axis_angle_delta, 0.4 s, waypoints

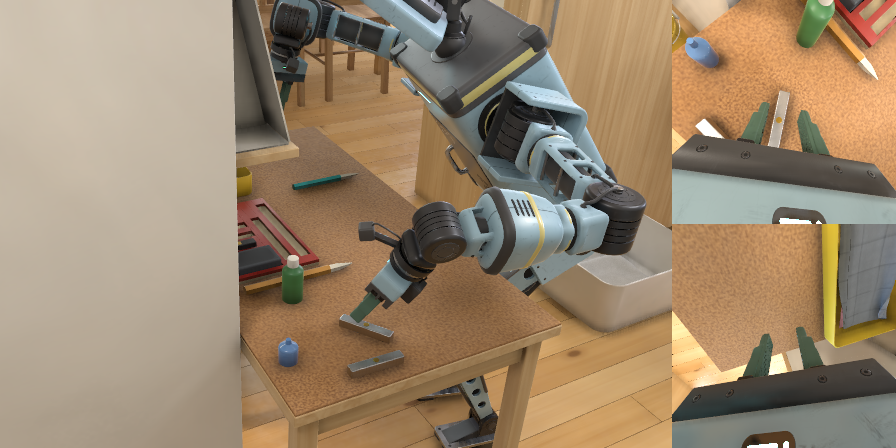R 517 -181 129, 21 -2 -98, 95 24 20, 35. L 498 532 51, 38 -36 -85, -68 -74 1, 41. Base. Camera 845 1503 796, -25 -83 -50, -96 26 4

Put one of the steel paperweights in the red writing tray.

left position: 0.1 0.1 -0.6; rotation: 0.05 -0.11 -0.99 0.5; gripper: 3.8
base: 0.0 0.0 0.0
